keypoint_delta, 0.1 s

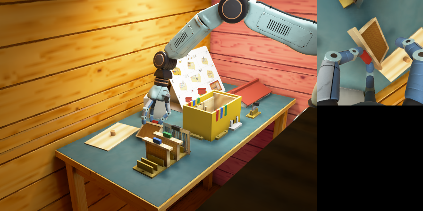R -34 590 1246, -21 95 -25, -97 -16 20, 61, tips 0 -25 146, 55 31 147, -23 13 148. Base. Camera 663, -1 39 92, 100 3 0

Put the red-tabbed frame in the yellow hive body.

R493491491501501522529512515t500507497i501500500m506490497
